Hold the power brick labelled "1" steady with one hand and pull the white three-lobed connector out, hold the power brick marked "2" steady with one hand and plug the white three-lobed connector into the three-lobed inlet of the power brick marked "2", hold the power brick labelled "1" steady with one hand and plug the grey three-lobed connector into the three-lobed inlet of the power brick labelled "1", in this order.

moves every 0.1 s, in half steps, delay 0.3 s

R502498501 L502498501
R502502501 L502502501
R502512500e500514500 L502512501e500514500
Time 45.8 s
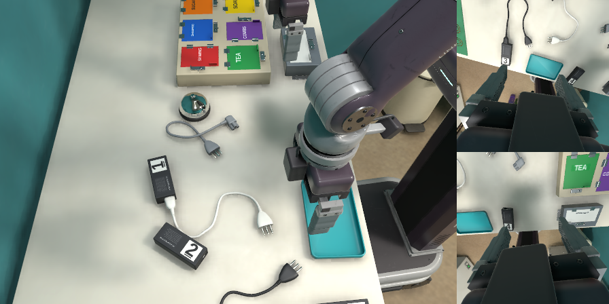C557 R526651420500600499486501599094e566538432 L527637319500600500486500599095e575533335

R502526500e500530500 L502526500e500530500
R502540501e500542500 L502540500e500542500
R500548502e496548499 L500548502e496546499
R502552500e493548497 L502550501e494548499
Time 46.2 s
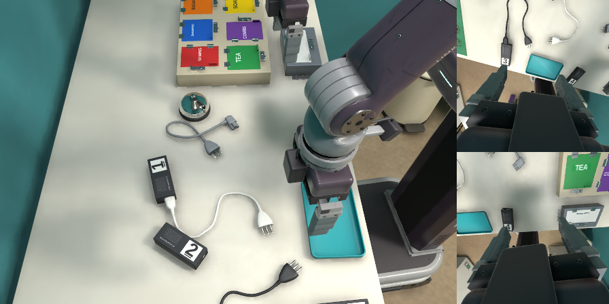C557 R526655420500600499486501599094e566541432 L527640319500600500486500599095e575536335

R502546500e496544499 L502546501e498544499
R502540501e500542500 L502540501e500542500
R502538501e502542501 L502538501e500542500
R502540501e500544500 L502540501e500544500
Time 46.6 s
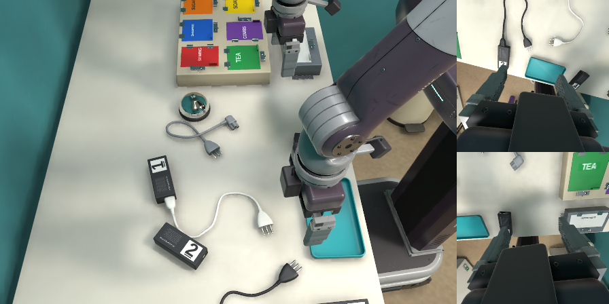C557 R526665420500600499486501599094e565551431 L527651319500600500486500599095e574546334

R502542501e498544500 L502542501e498544500
R502540501e500542500 L502540500e500542500
R502540500e500542500 L502538500e500542500
R502540500e500542500 L502538501e500542500
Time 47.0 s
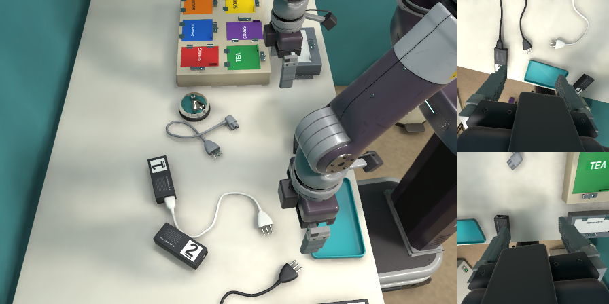C557 R526675420500600499486501599094e565560432 L527660319500600500486500599095e574555335

R502536501e500540500 L502536501e500540500
R500526502e505534503 L502528501e504536501
R500514502e504520501 L502514500e504522501
hold
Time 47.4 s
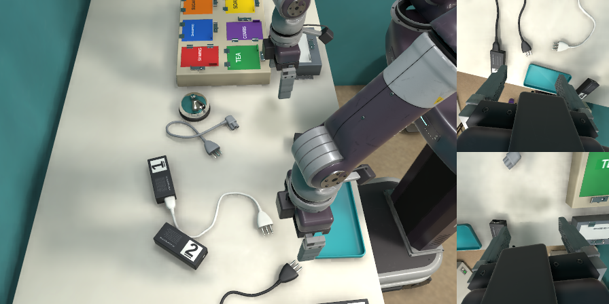C557 R526683420500600499486501599094e566569432 L527669319500600500486500599095e575564335

R502498500
R502500500
L500500502
R502500501500500500480 L500498502500500500480
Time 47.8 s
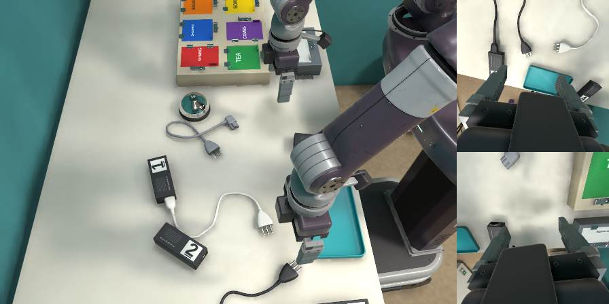C557 R526685420500600499486501599094e566572432 L527671319500600500486500599095e575567335

R493500497499492502500 L492504502500504502500
R477498491495480503500 L478512501501510504500
R453498482492462508500 L453524503503520505500
R430500473489446513500 L429536504504530509500
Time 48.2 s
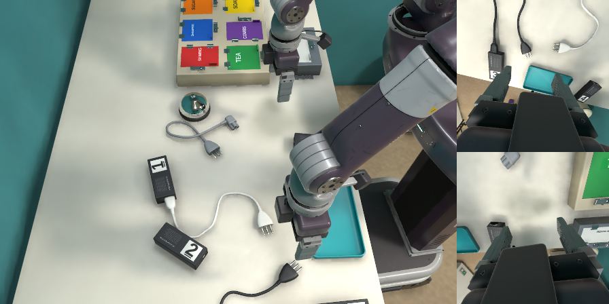C557 R526685420499600499484501599074e566572432 L526671319500600500487500599075e575567335

R417502468487434515500 L413546506505536511500
R410500466488428519500 L405550506505542513500
R407498464489426523500 L400550505504544516500
R405498463490424527500 L399552505502544518500
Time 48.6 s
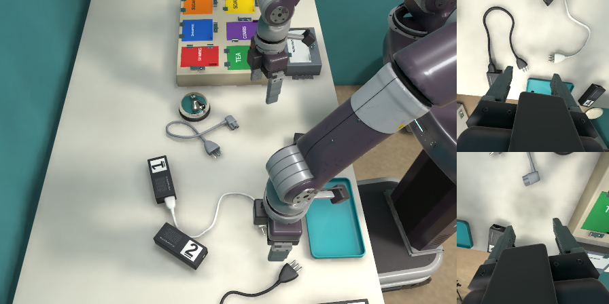C557 R512685415494599490449505586074e560576431 L512678319495600504507497600075e565576333

R407498462490426529500 L403550506502540518500
R405496465493426532500 L409546507502538516500
R407496464496428534500 L425536505501532514500
R414496467496434534500 L447526502501522512500
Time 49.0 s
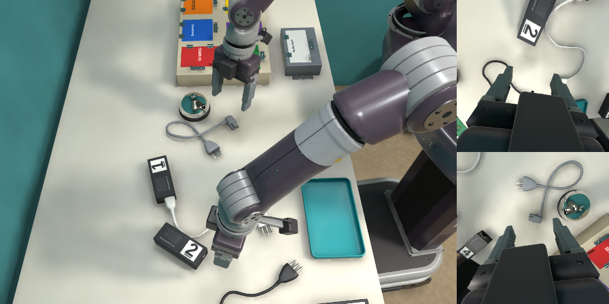C557 R492685406485596477411497546074e551584431 L491690320487599509538497592075e552593331

R430496471497446530500 L469514501500512510500
R448496481497462523500 L490502500499504506500
R469496489498478517500 L500498500
hold
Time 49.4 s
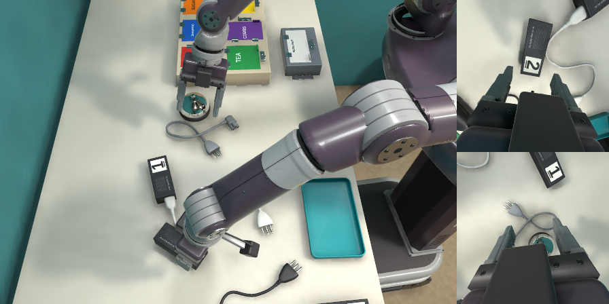C557 R473685399478591466403476499074e544594431 L478696321482598512554499584075e547605330

hold
R502498501500500502500
hold
R502498501500500500500
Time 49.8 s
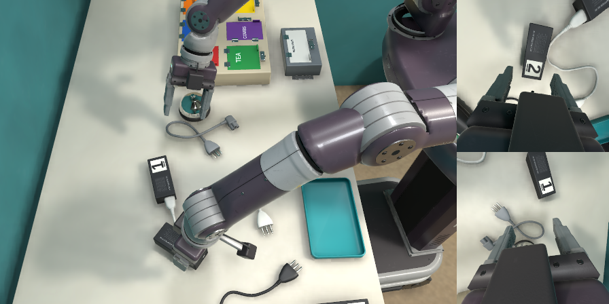C557 R469685398475589463405469490074e542597431 L478696321481597512554500584075e547605330

L504496501
hold
hold
hold
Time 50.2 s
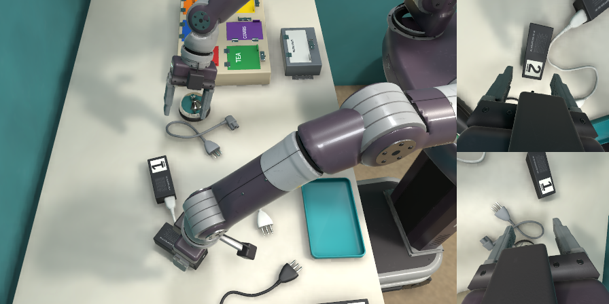C557 R469685398475589463405469490074e542597431 L478696321481597512554500584075e547605330

L500518502500502500487
L500540502
L502552501
L500546500
R502498500 L502528501
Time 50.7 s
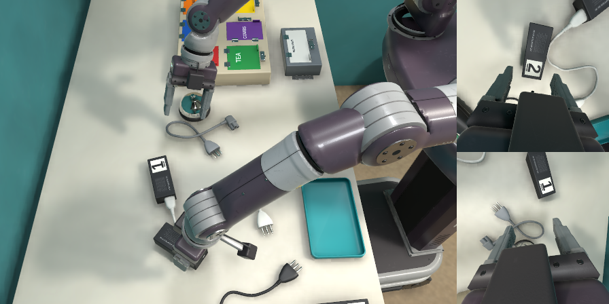C557 R469685398475589463405469490074e542597431 L478699321481597512555500584062e546609329

L502508501500500502460
L502498501500500502460
L502498501500500500490
L502498501500500500490
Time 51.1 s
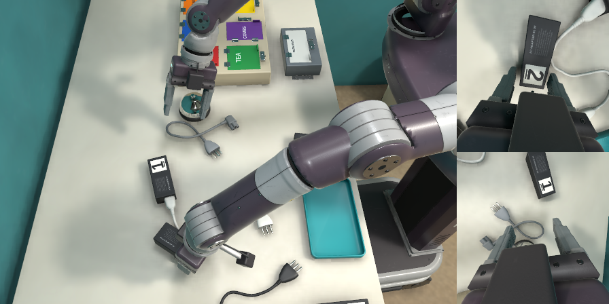C557 R469685397475589463405469490074e542597431 L478707321481597512555500583048e545613329

L502498501500500500490
hold
L502494500
L502478500
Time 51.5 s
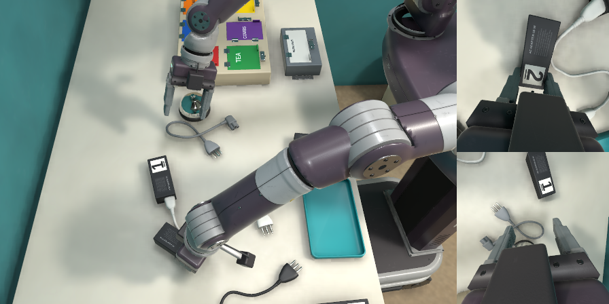C557 R469685397475589463405469490074e542597431 L478707321481597512555500583046e545613329

L500460502
L504448507500496500500
L510446516500490500500
L521460538500478498500
L533480560499466494500
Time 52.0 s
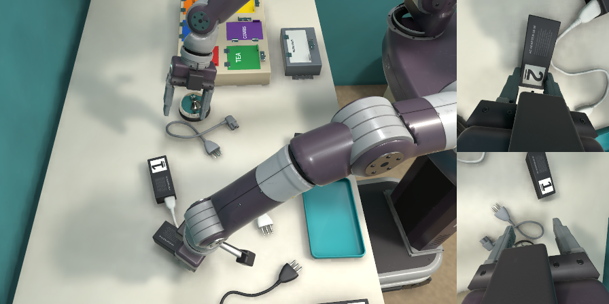C557 R469685397475589463405469490074e542597431 L478702321481597512555500584046e546608330

L540492575501456494500
L543494580501452494500
L544496584501450496500
L544496584499448496500
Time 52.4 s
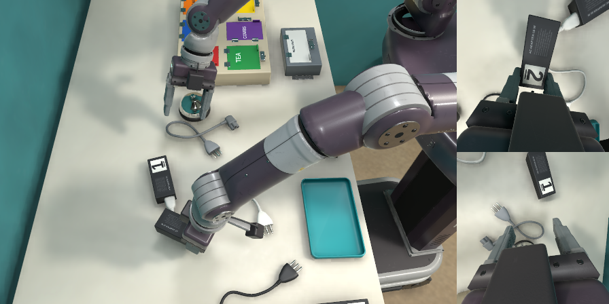C557 R469685397475589463405469490074e542597431 L483696330482598507537500593046e549598338

L546496584499448496500
L546496584500448498500
L544498584500450500500
L544498582500450500500
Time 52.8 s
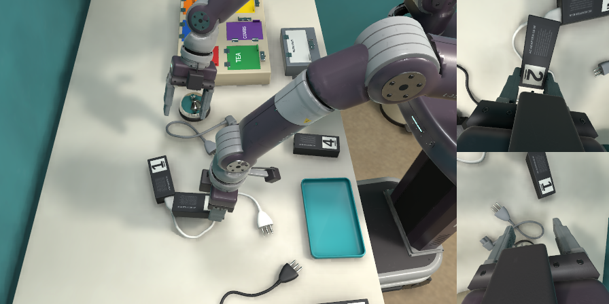C557 R469685398475589463405469490074e542597431 L492696348483599500500500600046e552591350

L544496582498448500500
L546496582499448502500
L546498584499448504500
L546498582499448504500
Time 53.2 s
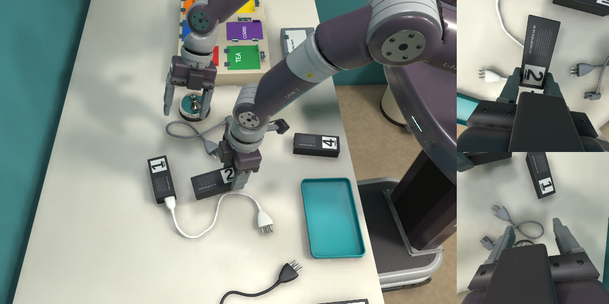C557 R469685398475589463405469490074e542597431 L501696366485599493463501593046e556588363

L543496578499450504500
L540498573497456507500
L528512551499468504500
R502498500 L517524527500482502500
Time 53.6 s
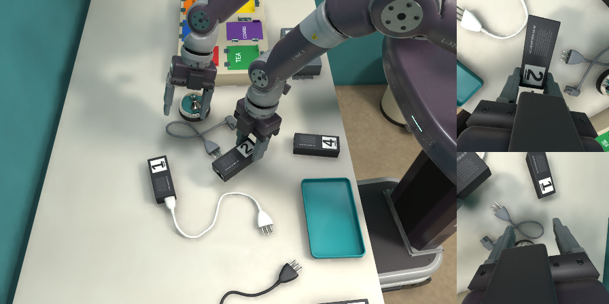C557 R469685398475589463405469490074e542597431 L510696384487598485430502572046e561588376

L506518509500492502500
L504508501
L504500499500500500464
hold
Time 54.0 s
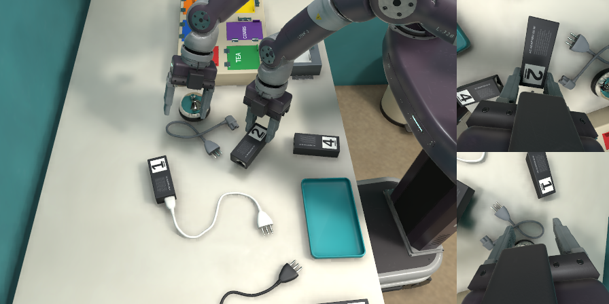C557 R469685398475589463405469490074e542597431 L515699393488597481417500556036e562592382

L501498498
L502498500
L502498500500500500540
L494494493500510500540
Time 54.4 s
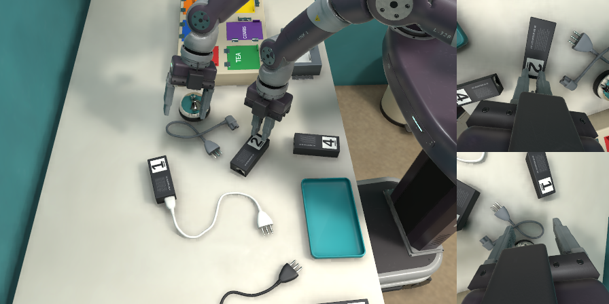C557 R469685398475589463405469490074e542597431 L515699394488597481417500556000e562592382

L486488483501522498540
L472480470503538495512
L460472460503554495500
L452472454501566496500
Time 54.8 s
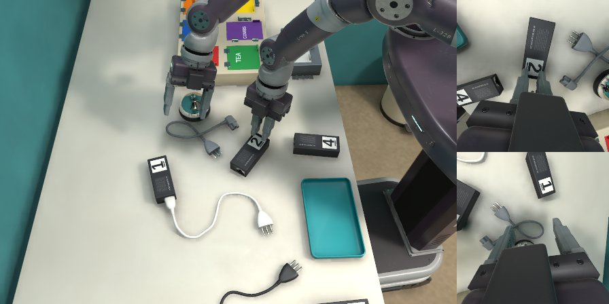C557 R469685398475589463405469490074e542597431 L514699393487597482420501560044e562591381

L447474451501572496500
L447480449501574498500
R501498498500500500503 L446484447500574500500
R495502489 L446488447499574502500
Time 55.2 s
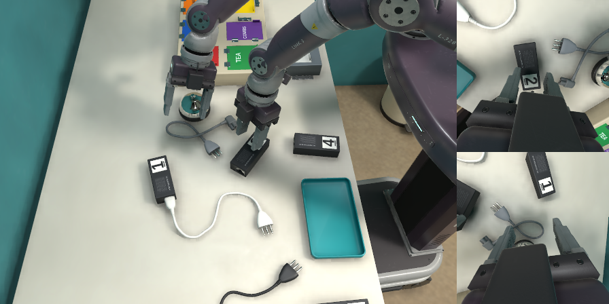C557 R469685398475589463405469490074e542597431 L505694384485598489451502587047e559588372

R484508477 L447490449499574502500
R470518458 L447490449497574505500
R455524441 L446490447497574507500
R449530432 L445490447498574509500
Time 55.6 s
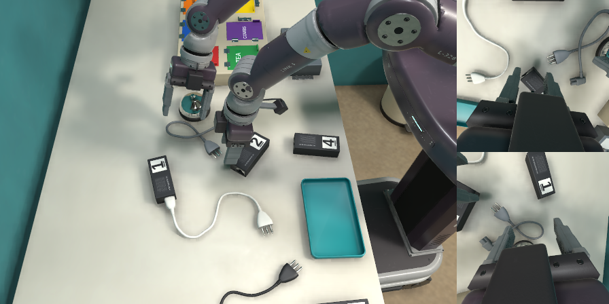C557 R468685396475589463405469490077e541599429 L493691373482598499504502600047e554589362

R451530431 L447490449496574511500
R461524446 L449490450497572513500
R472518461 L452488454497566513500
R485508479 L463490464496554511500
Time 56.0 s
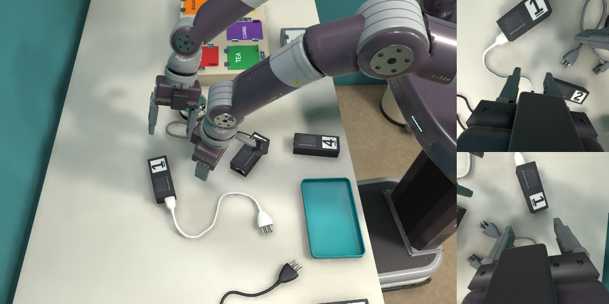C557 R459691384476590463405470490077e534615422 L481689362479598508555505583047e549594353

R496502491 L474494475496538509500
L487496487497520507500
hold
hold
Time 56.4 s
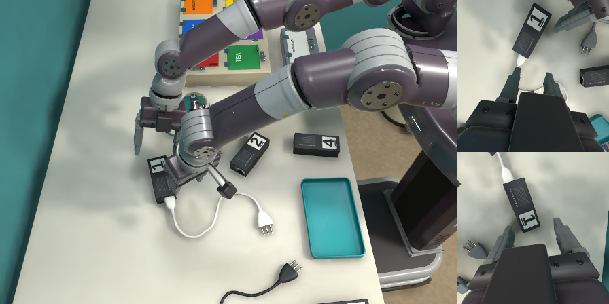C557 R453695376476590463405470489077e531625419 L471687353477596516585512551047e546601346

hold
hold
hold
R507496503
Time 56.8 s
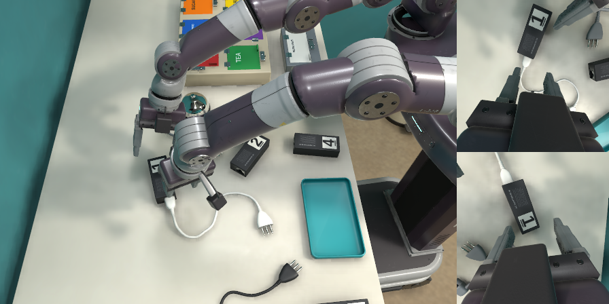C557 R453695376475589463405469490077e531625419 L470687351476596516587514546047e546601345

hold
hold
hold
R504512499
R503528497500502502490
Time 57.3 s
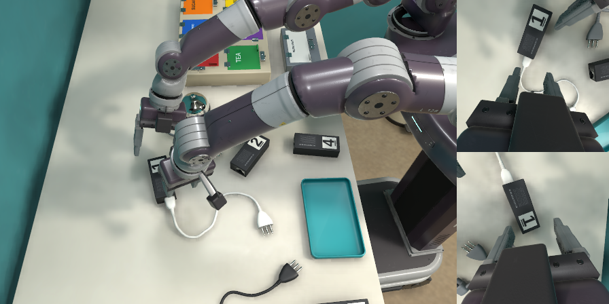C557 R453695376475589463405469490077e532624419 L470687351476596516587514547047e546601346

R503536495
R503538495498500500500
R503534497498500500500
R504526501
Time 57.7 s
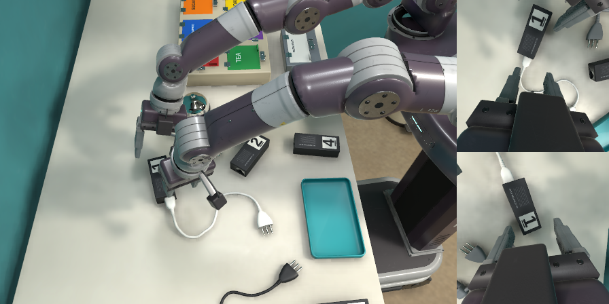C557 R453699376474589463405469490077e532628418 L470687351476596516587514547047e546601346

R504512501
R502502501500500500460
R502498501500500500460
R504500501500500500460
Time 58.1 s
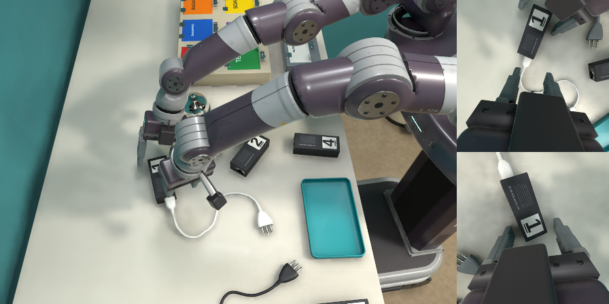C557 R454706375475589462405469491067e531633418 L470687351476596516587514547047e546601346

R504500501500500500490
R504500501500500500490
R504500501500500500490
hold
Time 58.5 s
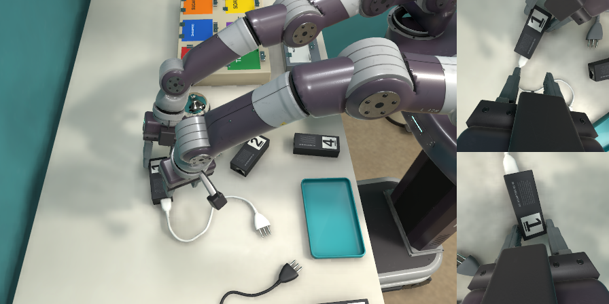C557 R453705375475589462405469491050e531634418 L470687351476596516587514547047e546601346

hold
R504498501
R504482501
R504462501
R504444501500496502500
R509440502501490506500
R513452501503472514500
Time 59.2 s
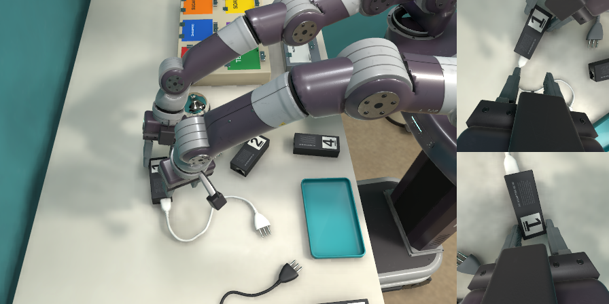C557 R453702375475589462405469490048e531630418 L470687351476596516587514547047e546601346

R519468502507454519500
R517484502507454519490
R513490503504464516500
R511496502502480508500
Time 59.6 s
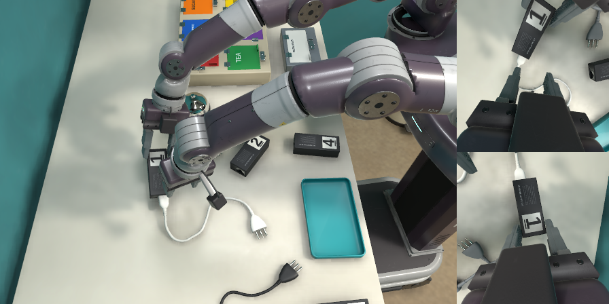C557 R455693375474588460412461471047e533620419 L470687351476596516587514547047e546601346

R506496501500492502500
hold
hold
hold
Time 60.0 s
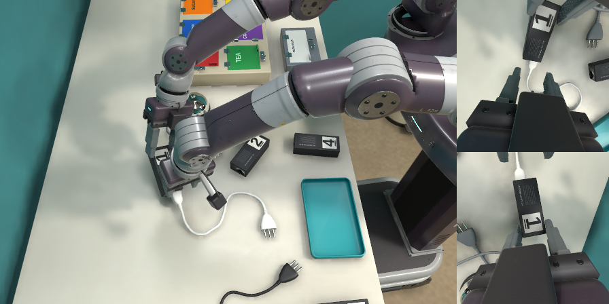C557 R457692376475587457422456456047e534618420 L470687352476596516587514547047e546601346

hold
R523496501501506496500 L516502496499508496500
R543498500501512487500 L531506493497518495500
R559496498502518483500 L541506490496522493500
R567496499503522479500 L543508490496524491500
R571496498503524477500 L542510488497526488500
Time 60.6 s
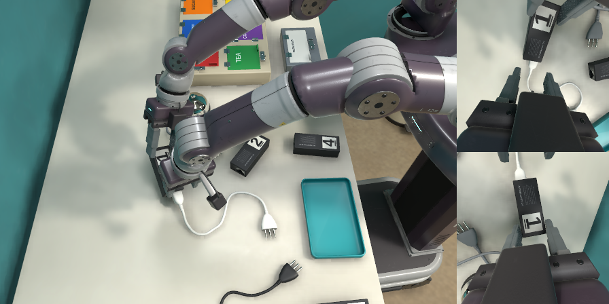C557 R459693376476588458419458459047e536615420 L472688351479596517590512543047e546600345

R571498498503526479500 L542510488497526488500
R569502498505526478500 L544510488497524488500
R563506498506522480500 L543510490498524490500
R545516500503516485500 L533512492500518492500
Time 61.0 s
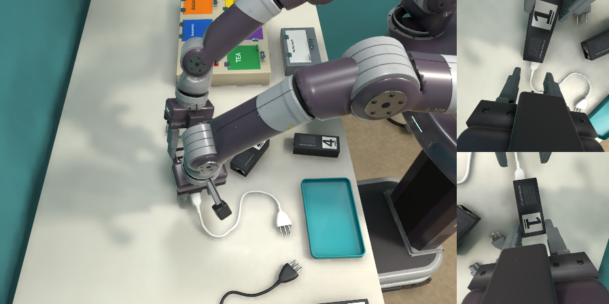C557 R473693375482591464408472473047e541605418 L481690349489598517597507525047e547599343

R525528500500508492500 L521516495501512494500
R511536502 L512516497500506498500
R504536501 L506516501
R504530501 L502514501
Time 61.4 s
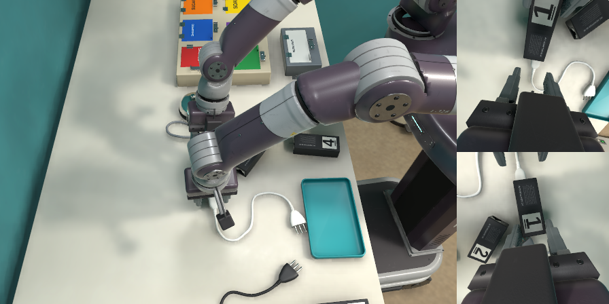C557 R484696375488594468402484487047e543603416 L488693347497598518599501510047e547600342

R504522501 L502512501
R502510501 L502506500
R502504501502502501519
hold
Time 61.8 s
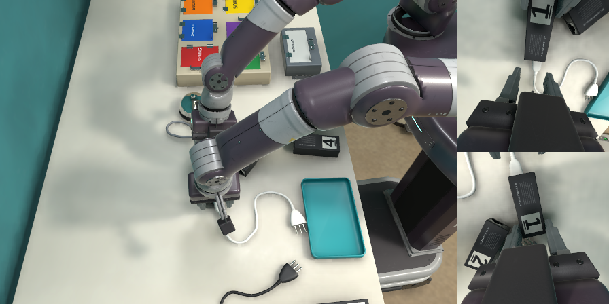C557 R485703375489594468402485487047e542607415 L489697346498598518600500509047e547601342

hold
hold
R500498500500500498500 L502498501
R501500496498502490500
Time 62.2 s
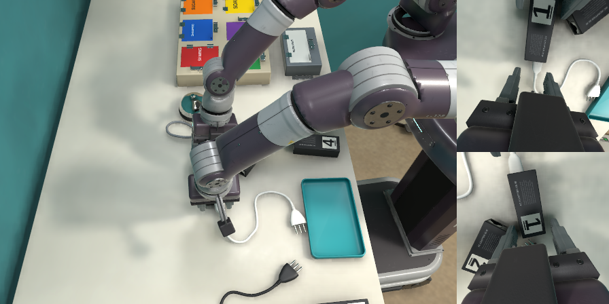C557 R485705375489594468402484488066e542608415 L489697346498598518600500509047e547602342

R503502493496504482500
R502506491497504480500
R502508491498502482500
R503506495497502488500
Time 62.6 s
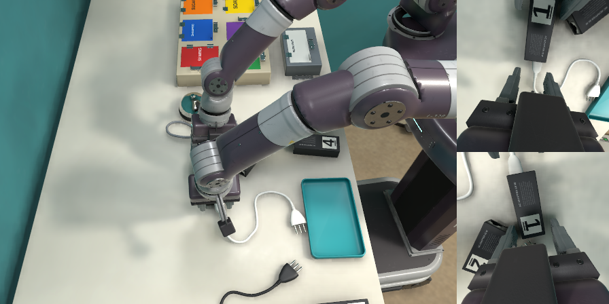C557 R485705374493594468401489489066e540610415 L489697346498598518600500509047e547602342

hold
hold
hold
hold
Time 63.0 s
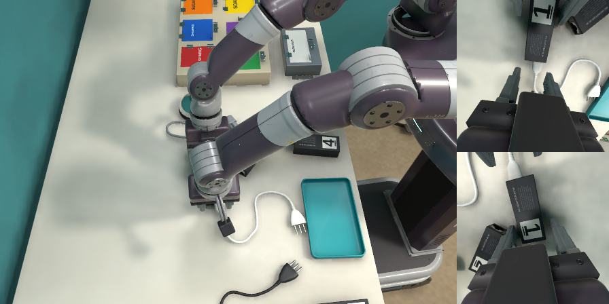C557 R485706372503594466400500491066e538615415 L489698346498598518600500509047e547602342

R502498501500500500460
R502498501500500500460
R502498500500500500460
R502498500500500500490
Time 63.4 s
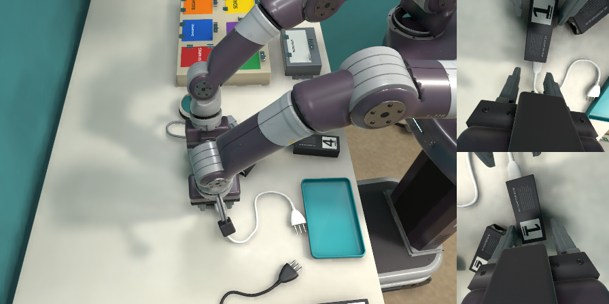C557 R485706372503594466400500491066e538615415 L489697346498598518600500509047e547602342

R502498501500500500490
R502498501500500500490
hold
hold
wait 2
